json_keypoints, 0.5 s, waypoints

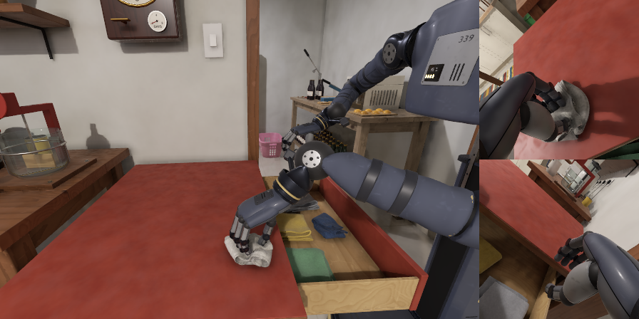R 404 -251 883, 34 4 -94, 93 13 34, 39, tips 15 20 124, 21 74 125, 4 74 125, -13 75 122, -27 77 109. L 593 160 824, 4 0 -100, -100 -1 -4, 19, tips 15 -31 124, 21 -64 125, 4 -65 125, -13 -61 122, -27 -62 109. Base. Camera 625 548 1161, -1 -94 -35, -100 2 -3
{"right": {"points": [362.7, -255.9, 995.5, 376.1, -254.7, 872.6, 431.4, -246.7, 893.1], "thumb": [15.0, 19.6, 124.3], "index": [20.7, 74.1, 125.1], "middle": [4.3, 74.0, 125.0], "ring": [-12.6, 74.6, 121.7], "little": [-27.3, 77.0, 109.3]}, "left": {"points": [588.8, 159.5, 943.6, 573.9, 159.5, 823.0, 612.5, 159.8, 824.4], "thumb": [15.4, -30.8, 123.9], "index": [20.8, -63.6, 125.4], "middle": [3.8, -65.4, 124.9], "ring": [-12.6, -60.9, 122.0], "little": [-27.4, -62.2, 109.2]}, "base": [0.0, 0.0, 0.000]}

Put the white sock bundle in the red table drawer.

{"right": {"points": [362.9, -255.8, 995.4, 376.1, -254.8, 872.4, 431.9, -246.7, 893.1], "thumb": [14.6, 19.0, 124.4], "index": [20.7, 74.3, 125.1], "middle": [4.3, 74.2, 124.6], "ring": [-12.6, 74.4, 121.7], "little": [-27.3, 76.8, 109.3]}, "left": {"points": [551.9, 139.1, 941.5, 534.6, 138.2, 821.1, 573.9, 138.5, 821.9], "thumb": [15.5, -29.7, 124.2], "index": [20.8, -64.5, 124.9], "middle": [3.8, -64.4, 124.9], "ring": [-12.6, -58.9, 122.1], "little": [-27.4, -61.1, 109.2]}, "base": [0.1, 0.0, 0.000]}
